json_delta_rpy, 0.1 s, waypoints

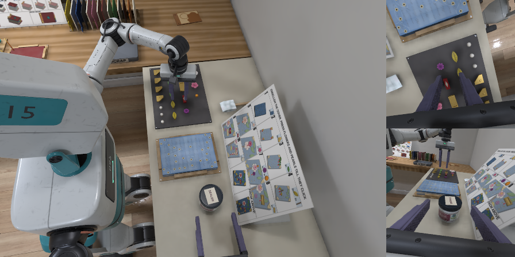R 438 -186 96, 7 95 -31, 100 -7 0, 105. L 398 319 90, 0 0 -100, -98 19 0, 43. Base. Camera 319 -290 898, 12 48 -87, 98 -18 3

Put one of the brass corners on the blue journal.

{"right": {"position": {"x": 0.2, "y": -0.5, "z": -0.4}, "rotation": {"roll": -0.1, "pitch": 0.0, "yaw": 0.1}}, "left": {"position": {"x": 0.1, "y": -0.6, "z": 0.1}, "rotation": {"roll": 0.1, "pitch": 0.0, "yaw": -0.2}}}
